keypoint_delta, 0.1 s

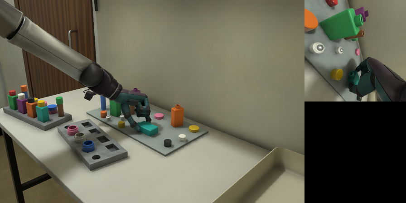R -26 405 810, 44 80 -41, 68 0 73, 20, tips 15 23 124, 14 70 125, 6 44 65, -10 41 58, -21 41 52. Base. Camera 430, 0 37 93, 100 -1 0

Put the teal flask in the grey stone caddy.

R500471500510500511489500489t501514497i502486497m500500498r500500500l500500499 B500500500
